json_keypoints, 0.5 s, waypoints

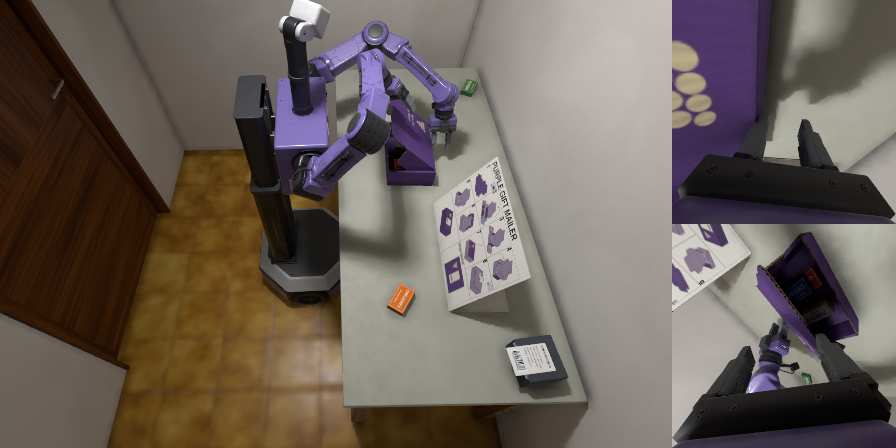R 384 39 279, 54 -4 -84, -71 52 -48, 86. L 569 54 74, 5 -31 -95, 100 -6 7, 42. Base. Camera 122 -993 1193, 2 53 -85, 100 -5 -1
{"right": {"points": [318.8, 44.2, 379.3, 421.6, 12.0, 304.3, 346.5, 66.9, 253.1]}, "left": {"points": [562.4, 91.8, 187.7, 599.4, 52.3, 76.2, 537.8, 56.2, 71.6]}, "base": [0.0, 0.0, 0.000]}

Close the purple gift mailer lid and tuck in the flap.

{"right": {"points": [324.3, 42.9, 374.0, 427.2, 10.9, 299.2, 352.2, 65.8, 247.9]}, "left": {"points": [560.3, 90.8, 187.0, 596.9, 51.5, 75.3, 534.9, 55.6, 70.9]}}
